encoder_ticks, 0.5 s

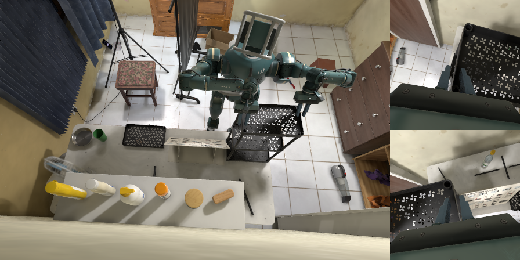R joints 123 25 -85 105 95 -95 79, 443 -50 567, 49 1 -87, 1 -100 0, 22. L joints 124 66 -77 127 101 -102 63, 371 258 567, 50 1 -87, 2 -100 -1, 22. Torso joints 496. Base. Camera 928 -286 1582, -39 0 -92, -6 100 2
3444,2333,1078,3239,3125,970,2951,22,3457,2801,1167,3494,3194,882,2762,22,496,0,0,2048

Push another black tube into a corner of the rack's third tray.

3459,2367,1122,3144,3207,915,2954,32,3517,2754,1215,3420,3260,804,2758,22,496,0,0,2048
